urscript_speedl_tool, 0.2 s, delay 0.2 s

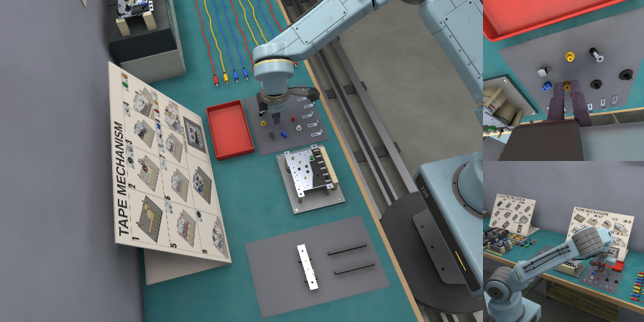R 4 752 576, 0 100 0, -18 0 98, 11. Camera 791, -10 85 51, 99 12 0

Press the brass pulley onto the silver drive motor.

speedl(in_tool([-0.016, -0.205, -0.070, -0.01, 0.00, 0.06]), a=5)
rq_move(230)
